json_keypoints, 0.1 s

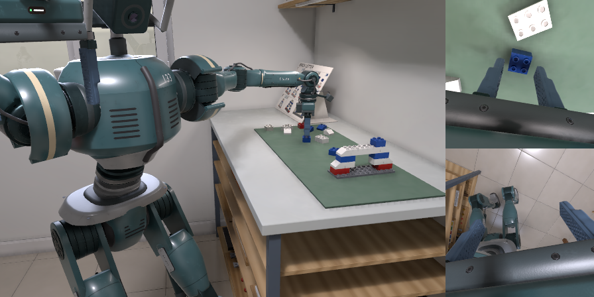R 315 -273 1194, 0 0 -100, 0 -100 0, 110. L 75 769 890, 1 -1 -100, 54 -84 1, 45. Base. Camera 778 -429 1266, -67 68 -31, 72 69 -4
{"right": {"points": [314.5, -272.8, 1314.0, 314.7, -207.7, 1194.1, 314.6, -337.7, 1193.9]}, "left": {"points": [74.1, 770.1, 1009.7, 92.4, 741.5, 890.1, 57.2, 795.8, 889.2]}, "base": [0.0, 0.0, 0.000]}

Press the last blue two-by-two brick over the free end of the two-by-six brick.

{"right": {"points": [314.5, -272.7, 1313.7, 314.6, -207.6, 1193.8, 314.5, -337.6, 1193.7]}, "left": {"points": [75.2, 769.2, 993.7, 93.1, 741.4, 873.8, 58.5, 796.0, 873.5]}, "base": [-0.2, 0.1, 0.000]}
